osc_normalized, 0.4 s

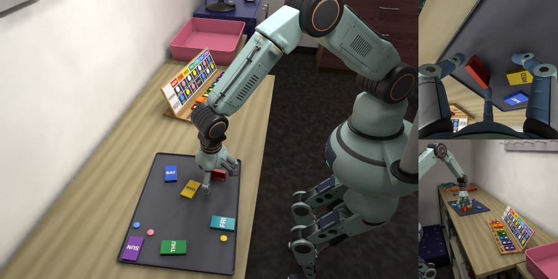R 436 258 37, -2 -18 -98, 91 40 -9, 93, tips 0 -54 147, 48 28 147, -47 27 147. Base. Camera 305 907 741, 17 -75 -64, -98 -22 0

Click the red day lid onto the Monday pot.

[-0.002, -0.007, 0.045, 0.431, -0.042, 0.001, -0.30, 0.000, 0.000, 0.000, -0.008, -0.006, 0.000, 0.000, 0.000, 0.000, 0.000, 0.000, 0.000]
